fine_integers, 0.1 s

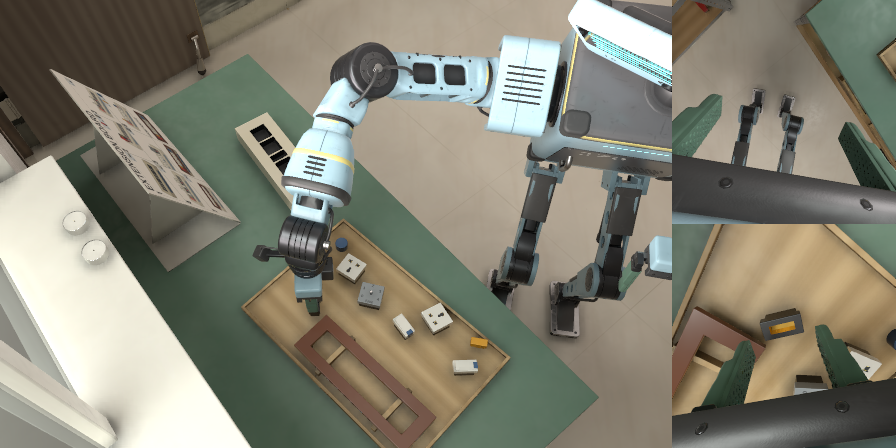R 503 -572 82, -1 -1 -100, -97 -26 1, 58. L 462 17 259, 0 0 -100, 0 -100 0, 110. Base. Camera 1002 -358 1204, -50 -16 -85, -23 97 -4
50254,-57242,8236,24847,-19049,-60,5777,46192,1660,25938,31412,21,37,11000,0,0,0

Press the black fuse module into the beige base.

50506,-57154,7087,24951,-19025,39,5777,46165,1655,25941,31407,19,31,11000,-13,13,-2
